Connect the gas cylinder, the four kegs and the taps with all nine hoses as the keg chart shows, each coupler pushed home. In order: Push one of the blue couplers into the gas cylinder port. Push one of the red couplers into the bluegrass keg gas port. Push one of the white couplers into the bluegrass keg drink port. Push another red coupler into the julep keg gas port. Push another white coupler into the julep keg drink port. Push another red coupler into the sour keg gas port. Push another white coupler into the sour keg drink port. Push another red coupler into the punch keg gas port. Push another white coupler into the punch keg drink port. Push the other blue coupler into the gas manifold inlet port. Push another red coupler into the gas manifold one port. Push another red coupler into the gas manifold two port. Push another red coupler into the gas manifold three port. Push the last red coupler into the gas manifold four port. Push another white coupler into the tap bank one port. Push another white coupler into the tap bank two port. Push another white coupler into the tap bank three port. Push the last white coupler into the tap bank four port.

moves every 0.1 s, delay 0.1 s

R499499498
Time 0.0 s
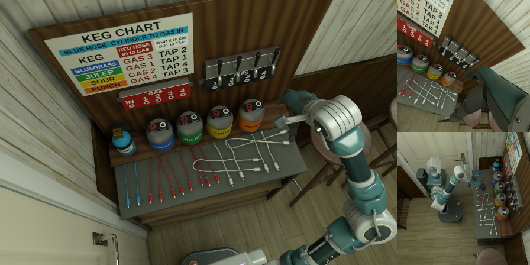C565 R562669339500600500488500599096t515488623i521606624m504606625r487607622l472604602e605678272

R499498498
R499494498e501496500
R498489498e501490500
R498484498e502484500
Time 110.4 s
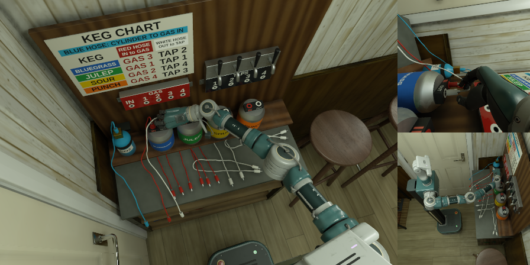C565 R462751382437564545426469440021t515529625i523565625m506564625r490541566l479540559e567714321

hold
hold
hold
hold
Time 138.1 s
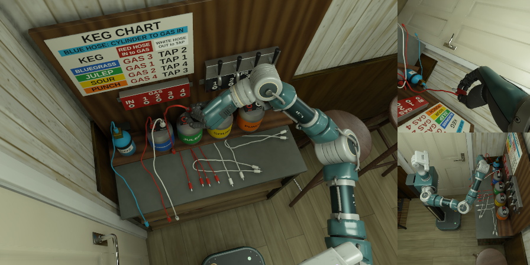C565 R496668346424547545461521411010t514534625i525557626m507559625r490543556l478541551e600684322

R499500499t506531487m499486493
hold
hold
hold
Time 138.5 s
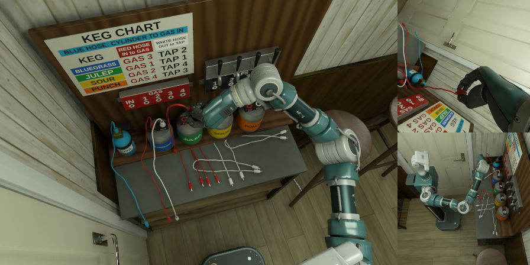C565 R496668346424547545460521411010t514533625i525557626m507559625r490543556l478541551e600684322

hold
hold
hold
hold
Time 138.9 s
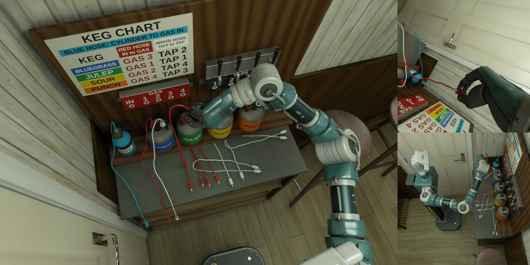C565 R496668346424547545460521411010t514533625i525557626m507559625r490543556l478541551e600684322

hold
hold
hold
hold
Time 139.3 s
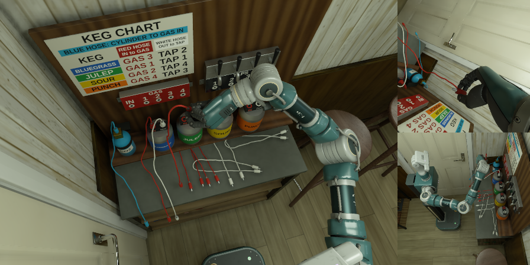C565 R496668346424547545460521411010t514533625i525557626m507559625r490543556l478541551e600684322

hold
hold
hold
hold
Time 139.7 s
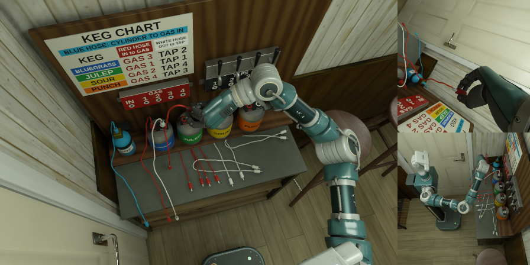C565 R496668346424547545460521411010t514533625i525557626m507559625r490543556l478541551e600684322

hold
hold
hold
hold
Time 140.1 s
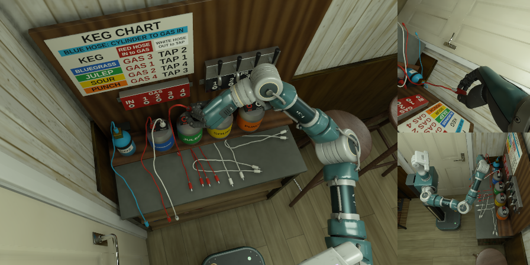C565 R496668346424547545460521411010t514533625i525557626m507559625r490543556l478541551e600684322

hold
hold
hold
hold
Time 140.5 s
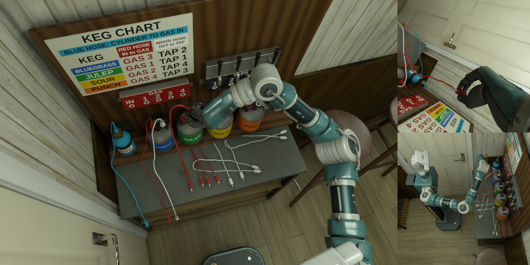C565 R496668346424547545460521411010t514533625i525557626m507559625r490543556l478541551e600684322

hold
hold
hold
hold
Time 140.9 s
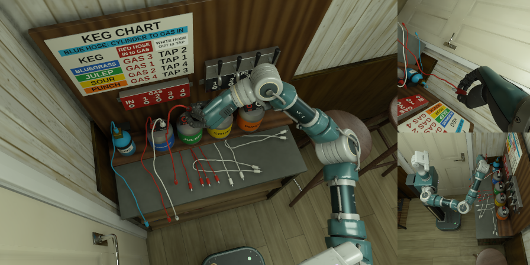C565 R496668346424547545460521411010t514533625i525557626m507559625r490543556l478541551e600684322

hold
R504499486501498501500
R510499473501495502500t506530488i496486494
R516499460502493504500t506529489m498487494
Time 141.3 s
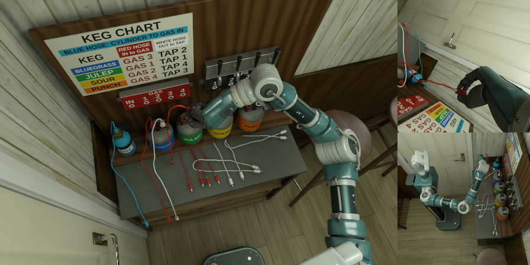C565 R497668343423546544462521410010t514533625i525557626m507559625r490543556l478541551e603685322

R518500455502492505500t505528489i497487495
R519502452502492505500m498488494
R518505452502492505500t504527489
R517508453501492505500t504526490
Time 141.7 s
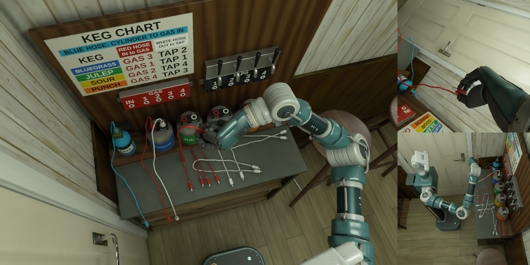C565 R505669322415538536471522407010t515534625i524558626m505559625r490543556l478541551e613691320

R517512454501491505500
R517517455501491505500
R517521457501492506500
R516528461501493506500
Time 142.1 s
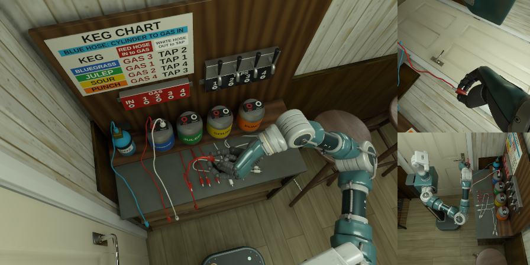C565 R511674306409532527479522405010t515534625i524558626m505559625r490543556l478541551e622700317

R514534466501493506500t503526490m500489495e521538485
R510541473500494505500
R507545480500496505500
R504549488500497504500
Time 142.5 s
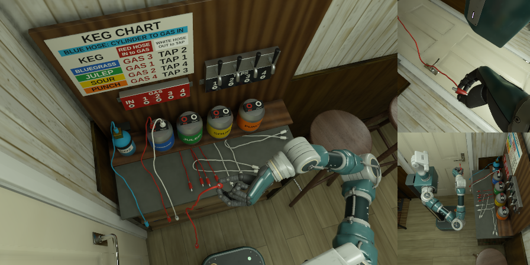C565 R516688293405524520485522404010t515534625i524558626m506559625r490543556l478541551e631715309

R502550494499498503500
R499550500498499503500
R498550504498500503500
R496550509498501503500
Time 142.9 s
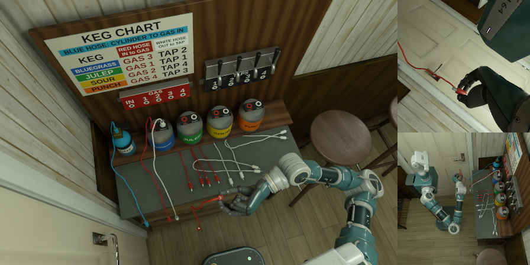C565 R517709292403519517486519403010t515534625i524558626m506559625r490543556l478541551e637730299

R494548514498503502500
R491545520497504503500t502526490
R489540526497505503500
R486534532496507504500
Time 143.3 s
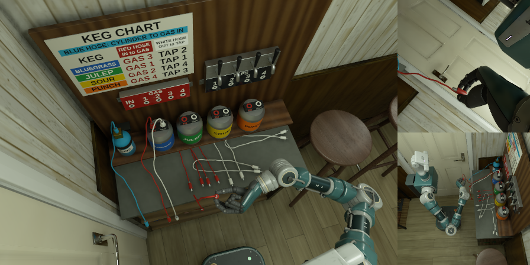C565 R515728299403515521482515403010t515534625i524558626m506559625r490543556l478541551e637740291

R484527536496508504500
R482520540495509504500
R481513543495510503500
R480506544495511503500
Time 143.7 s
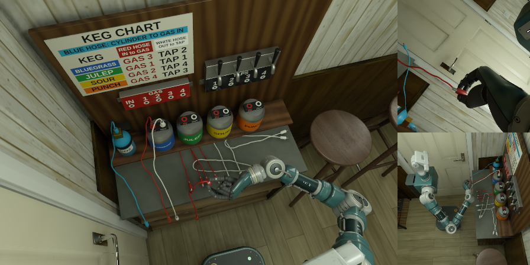C565 R509739315405511530470507405010t514534625i524558626m506559625r490543556l478541551e630747290

R480500544496511503500
R480497544496511503500
R481495544495511503500
R481495544495511503500
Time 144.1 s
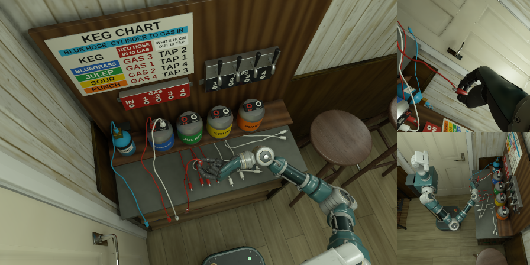C565 R501739335410510543456500410010t514534625i524558626m506559625r490543556l478541551e620748295

R481495544496511503500
R480495544496511503500
R481495545496511503500
R481496545496511503500
